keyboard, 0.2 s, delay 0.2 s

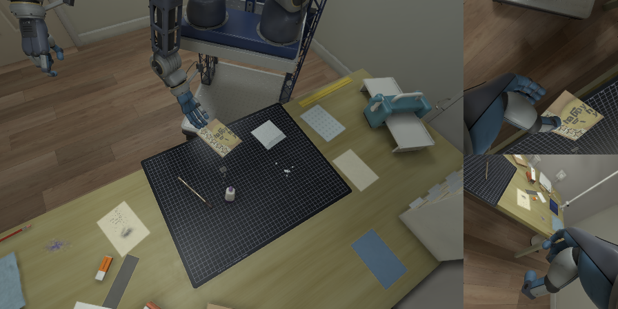R -439 454 500, 1 100 0, 9 0 -100, 30, tips 13 10 91, 13 68 91, 5 36 62, -8 34 55. L -64 654 493, 68 28 -68, 20 -96 -20, 44, tips 13 -12 104, 18 -67 105, 3 -68 105, -10 -68 102. Camera 666, 4 88 48, 100 -5 0

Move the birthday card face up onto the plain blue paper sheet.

L> a1 r1
